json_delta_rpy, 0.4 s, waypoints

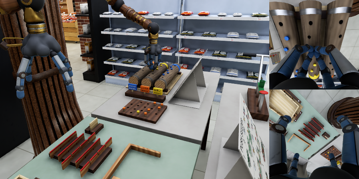R 474 -422 339, 0 0 -100, 0 100 0, 195, tips 0 -110 179, 109 0 179, 0 109 179, -109 0 179. L 491 482 131, 0 0 -100, -68 -73 0, 6, tips 0 16 179, 16 1 178, 2 -10 180, -9 1 180. Base. Camera 1100 -882 621, -45 79 -41, 87 48 -2

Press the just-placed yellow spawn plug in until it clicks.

{"right": {"position": {"x": 0.0, "y": -0.3, "z": 0.1}}, "left": {"position": {"x": 0.1, "y": -0.9, "z": -14.3}, "grip": 0.00, "thumb": {"thumb_x": 0.0, "thumb_y": -7.5, "thumb_z": -0.4}, "index": {"index_x": -7.6, "index_y": -1.1, "index_z": 0.4}, "middle": {"middle_x": -1.0, "middle_y": 4.0, "middle_z": -1.0}, "ring": {"ring_x": 3.8, "ring_y": -1.5, "ring_z": -1.4}}, "base": {"forward": 0.2, "left": 0.1, "turn_left": 0.0}}
